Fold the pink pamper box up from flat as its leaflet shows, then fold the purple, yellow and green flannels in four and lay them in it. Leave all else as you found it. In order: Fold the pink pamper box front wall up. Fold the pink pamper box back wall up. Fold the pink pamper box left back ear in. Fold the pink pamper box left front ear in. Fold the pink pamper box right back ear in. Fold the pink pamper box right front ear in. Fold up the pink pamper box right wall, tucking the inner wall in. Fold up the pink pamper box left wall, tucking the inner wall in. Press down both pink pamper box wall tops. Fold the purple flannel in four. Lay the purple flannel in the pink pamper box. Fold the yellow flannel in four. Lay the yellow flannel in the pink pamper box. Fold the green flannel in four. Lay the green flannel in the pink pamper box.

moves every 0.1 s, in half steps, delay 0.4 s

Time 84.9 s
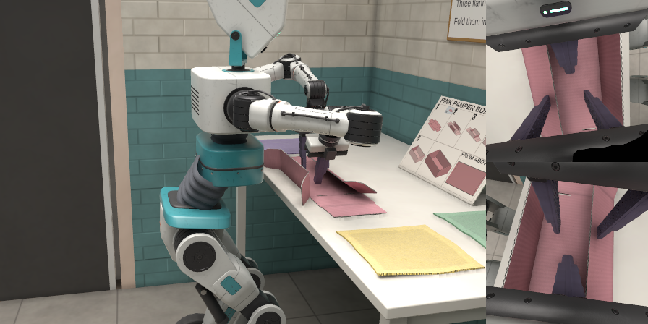C516 R562634659491590542597500522000e573566556 L562627674504600501403504477072e545547746

hold
hold
hold
hold
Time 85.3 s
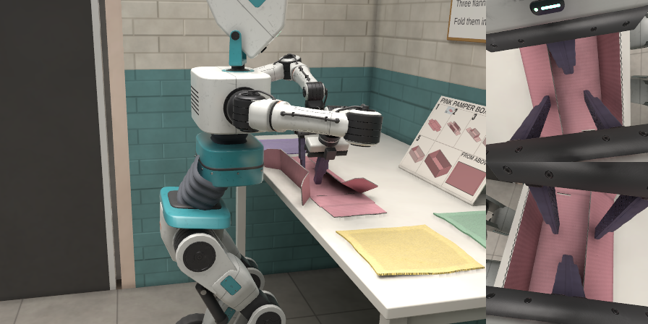C516 R562634659491590542597500522000e573566556 L562628674505600501403505477072e545548746

hold
hold
hold
hold
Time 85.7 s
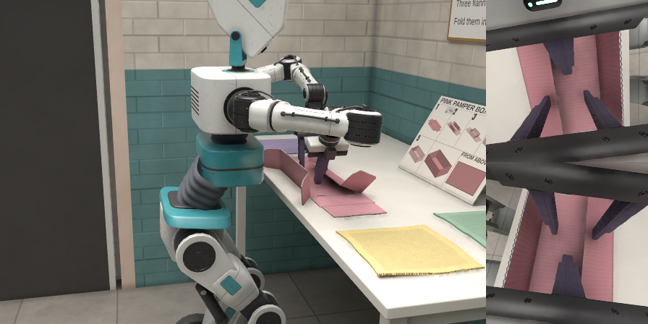C516 R562634659490590542597500522000e573566556 L561629674503600501403503477071e545549746

hold
L508494502
L519474504
L530466507499500503500
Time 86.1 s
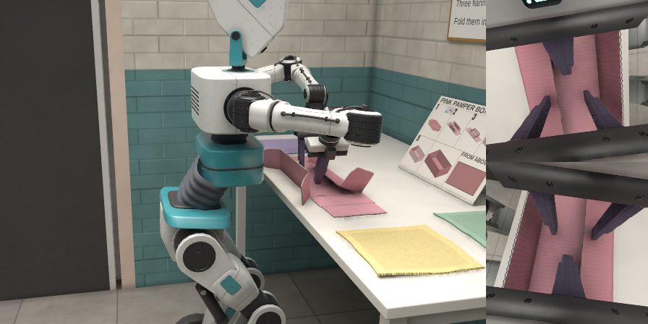C516 R562634659490590542597500522000e573566556 L561629674502600500403502477071e546549746

L538468507
L543472508
L546478509
L549488510e501492494
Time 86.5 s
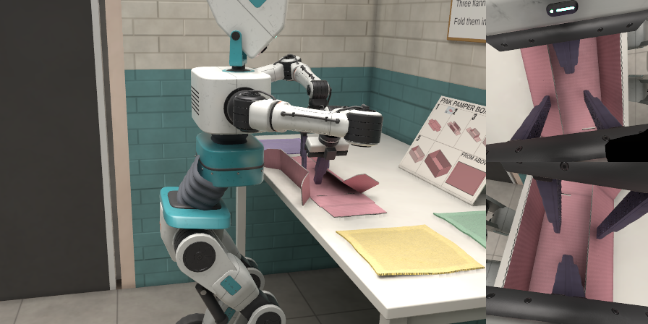C516 R562634659490590542597500522000e573566556 L563625674501600500403501477071e545548747

L550496511
L547502511
L540508508
L535508506
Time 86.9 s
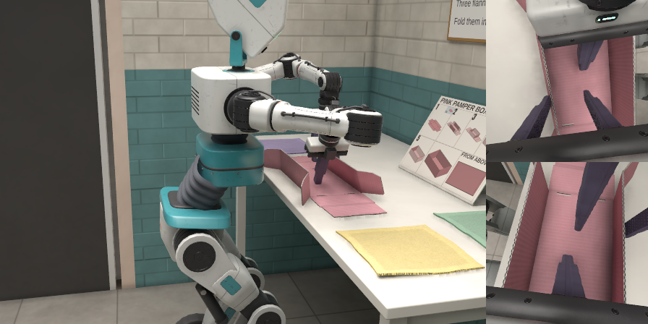C516 R562634659490590542597500522000e573566556 L572619676500600500403500477071e545547746

L529506508
L518502505
hold
hold
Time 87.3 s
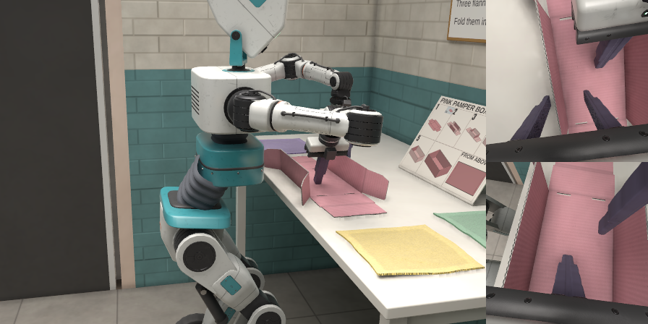C516 R562634659490590542597500522000e573566556 L583620679500600500403500477071e546547744

hold
L502478499
L502452503
L504440514
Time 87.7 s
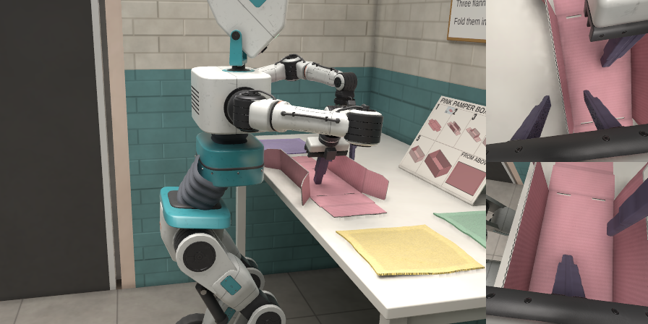C516 R562634659490590542597500522000e573566556 L585620679500600500403500477071e547548744

L510444531500500500493
L518466555e481482526
L524486575
L527498585
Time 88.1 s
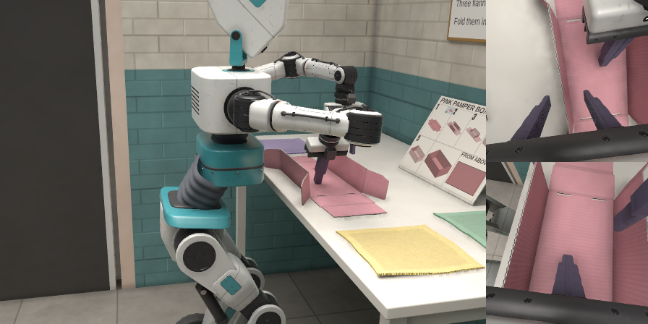C516 R562634659490590542597500522000e573566556 L585613680500600500403500477071e546546744

L529502588
L529506588501500502493
L526514583
L518542559502498499493e485518526
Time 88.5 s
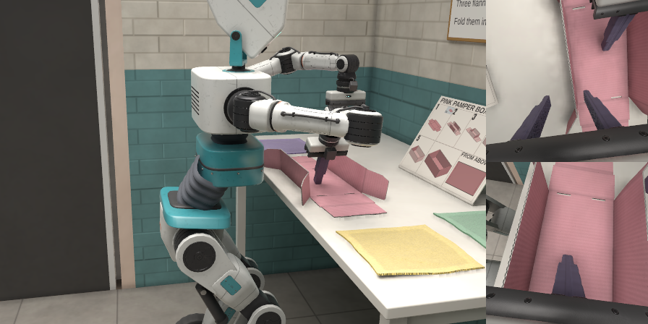C516 R562634659490590542597500522000e573566556 L589606693500600500403500477064e542542750

L510570534e495522515
L504578514500500500493
L502576503500500500500
L502568499500500500493
